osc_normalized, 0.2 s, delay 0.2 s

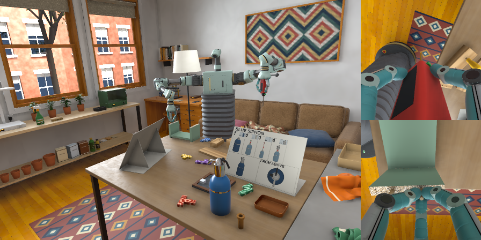R 349 -393 155, 1 0 -100, 57 -82 1, 3, tips 0 -8 147, 9 5 147, -8 6 147. L 424 389 419, 0 1 -100, 94 34 0, 38, tips 0 24 144, 18 -21 144, -30 -3 144. Base. Camera 2322 215 705, -93 -25 -26, -24 97 -7

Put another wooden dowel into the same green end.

[-0.001, 0.004, 0.003, 0.000, 0.000, 0.000, 0.90, 0.000, -0.060, 0.024, 0.073, 0.041, 0.036, -0.067, 0.036, 0.030, 0.000, 0.000, 0.000, 0.000, 0.000, 0.000, 0.68, 0.000, 0.000, 0.000, 0.000, 0.000, 0.000, 0.000, 0.000, 0.000, 0.000, 0.000, 0.000]
